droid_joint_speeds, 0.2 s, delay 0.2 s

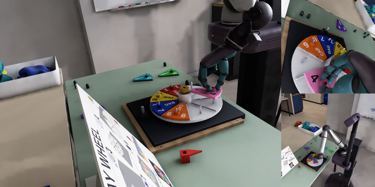R joints -15 46 51 122 96 -72 -29, 347 247 108, 0 -1 -100, 87 -49 0, 9, tips 15 34 124, 24 58 125, 6 58 126, -10 43 56, -22 41 50. Torso joints 719. Base. Camera 758 813 448, -25 -86 -45, -93 34 -12

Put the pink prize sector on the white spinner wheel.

[0.00, 0.00, 0.00, 0.00, 0.00, 0.00, 0.00, 1.00, 0.000, 0.000, 0.000, 0.000, 0.000, 0.000, 0.000, 0.000, 0.000, 0.000, 0.000, 0.000, 0.000, 0.000, 0.000, 0.000, 0.000, 0.000, 0.00]
